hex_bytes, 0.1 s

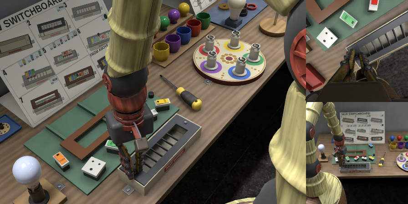R -56 691 514, 0 100 -1, 92 0 38, 14. Camera 1533, -1 68 73, 100 1 0

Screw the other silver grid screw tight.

7FA7F17FC7FC7FD52FE43
